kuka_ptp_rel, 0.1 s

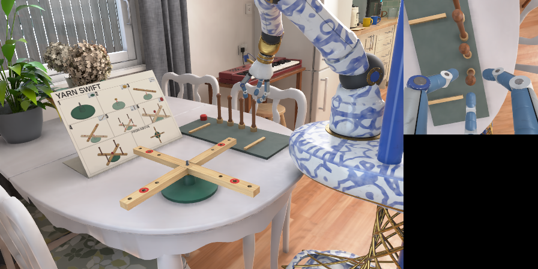R joints 127 -44 93 131 75 49 57, 461 -110 159, 34 -8 -94, -68 -71 -19, 46, tips 0 -31 147, 26 15 146, -26 16 146. Torso joints 497. Base. Camera -166 961 499, 60 -71 -37, -78 -63 -6

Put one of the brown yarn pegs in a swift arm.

PTP_REL {A1 0.60, A2 -0.23, A3 1.29, A4 0.32, A5 1.23, A6 -0.69, A7 -0.79}
GRIP(42.6)
SET_thumb({thumb_x 0.0, thumb_y 2.7, thumb_z 0.2})
SET_index({index_x -2.3, index_y -1.2, index_z -0.1})
SET_middle({middle_x 2.4, middle_y -1.1, middle_z -0.1})
